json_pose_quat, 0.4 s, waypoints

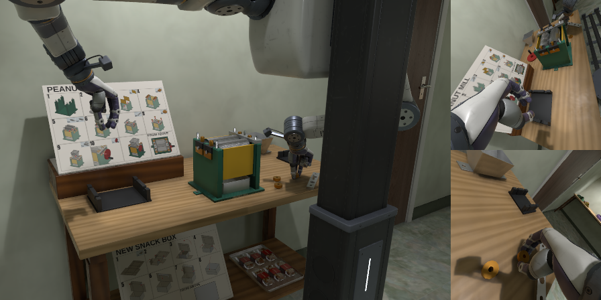R 352 -273 802, 2 -1 -100, 49 -87 2, 20, tips 15 30 124, 24 66 125, 7 64 125, -10 42 56, -22 42 51. L 407 389 1049, 0 0 -100, -57 82 0, 17, tips 15 -31 124, 24 -63 126, 7 -63 125, -10 -40 66, -21 -39 60. Base. Camera -586 644 1261, 81 -52 -28, -54 -84 1
{"right": {"position": [0.352, -0.273, 0.802], "rotation": [0.009, 0.968, 0.251, 0.009], "gripper": 0.020, "thumb": [0.015, 0.030, 0.124], "index": [0.024, 0.066, 0.125], "middle": [0.007, 0.064, 0.125], "ring": [-0.010, 0.042, 0.056], "little": [-0.022, 0.042, 0.051]}, "left": {"position": [0.407, 0.389, 1.049], "rotation": [0.001, -0.301, 0.954, 0.000], "gripper": 0.017, "thumb": [0.015, -0.031, 0.124], "index": [0.024, -0.063, 0.126], "middle": [0.007, -0.063, 0.125], "ring": [-0.010, -0.040, 0.066], "little": [-0.021, -0.039, 0.060]}, "base": [0.000, 0.000, 0.000]}

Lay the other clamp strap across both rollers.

{"right": {"position": [0.352, -0.273, 0.796], "rotation": [0.007, 0.968, 0.252, 0.012], "gripper": 0.006, "thumb": [0.016, 0.044, 0.120], "index": [0.023, 0.058, 0.123], "middle": [0.006, 0.058, 0.122], "little": [-0.021, 0.042, 0.051]}, "left": {"thumb": [0.015, -0.032, 0.124]}}
